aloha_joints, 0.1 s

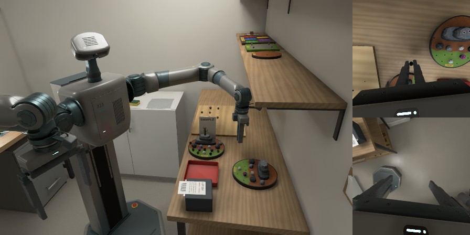R joints -9 120 20 118 -60 85 -146, 433 -443 322, 0 0 -100, 0 -100 0, 128. L joints 95 57 -102 92 92 -82 67, 624 420 86, -1 0 -100, 54 -84 -1, 15. Torso joints 716. Base. Camera 975 -660 780, -52 73 -44, 83 55 -6
[1.654, 0.996, -1.789, 1.607, 1.612, -1.426, 1.172, 0.11, -0.148, 2.089, 0.347, 2.051, -1.039, 1.479, -2.556, 1.00, 0.716, 0.000, 0.000, 0.000]

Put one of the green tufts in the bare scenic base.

[1.633, 0.834, -1.762, 1.510, 1.620, -1.428, 1.235, 0.10, -0.147, 2.089, 0.346, 2.051, -1.038, 1.479, -2.556, 1.00, 0.716, 0.000, 0.000, 0.000]
